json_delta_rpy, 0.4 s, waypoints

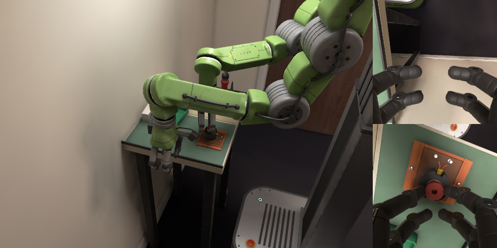R 390 85 60, 0 0 -100, -36 93 0, 20, tips 18 -18 147, 18 18 147, -18 12 145, -18 -12 145. L 435 325 100, 0 0 -100, -4 100 0, 31, tips 18 23 131, 18 -23 131, -18 -22 130, -18 23 130. Base. Camera 168 885 761, 27 -72 -64, -94 -34 0

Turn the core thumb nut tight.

{"right": {"position": {"x": -2.6, "y": -17.1, "z": -0.4}, "rotation": {"roll": 0.0, "pitch": -0.1, "yaw": -57.0}, "grip": 0.04, "thumb": {"thumb_x": 1.1, "thumb_y": 7.9, "thumb_z": -1.9}, "index": {"index_x": -1.0, "index_y": -10.0, "index_z": -3.0}, "middle": {"middle_x": 0.0, "middle_y": -1.6, "middle_z": -0.9}, "ring": {"ring_x": 0.0, "ring_y": 1.6, "ring_z": -0.9}}, "left": {"position": {"x": 0.0, "y": 0.1, "z": -0.1}, "thumb": {"thumb_x": 0.0, "thumb_y": -0.1, "thumb_z": 0.0}, "index": {"index_x": 0.0, "index_y": -0.6, "index_z": 0.0}, "middle": {"middle_x": 0.0, "middle_y": 0.1, "middle_z": -0.1}, "ring": {"ring_x": 0.0, "ring_y": -0.1, "ring_z": -0.1}}, "base": {"forward": 0.0, "left": -0.1, "turn_left": 0.0}}
